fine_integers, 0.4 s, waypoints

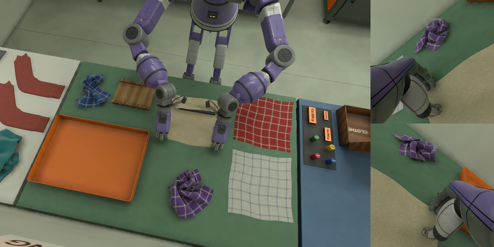R 665 -118 15, 0 1 -100, 100 0 0, 37, tips 15 21 124, 21 73 125, 4 73 125, -13 73 122. L 666 116 15, 1 0 -100, -100 0 -1, 37, tips 14 -21 124, 21 -72 125, 4 -73 125, -12 -73 122. Base. Camera 992 16 971, -37 -5 -93, -18 98 2
66497,-11790,1490,-22216,-22183,-97,3652,1497,2144,12425,2104,7323,12540,402,7270,12505,-1263,7329,12173,66566,11595,1478,-22078,22175,-84,3662,1441,-2114,12390,2109,-7248,12524,415,-7304,12508,-1232,-7344,12157,0,0,0

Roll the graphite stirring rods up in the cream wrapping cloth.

66477,-11817,1147,-22215,-22179,-60,3455,1498,2259,12430,2102,6953,12538,408,7168,12513,-1263,7029,12173,66531,11541,973,-21992,22362,99,3459,1534,-2337,12434,2109,-7056,12527,415,-7105,12509,-1232,-7044,12157,-2,-25,-1
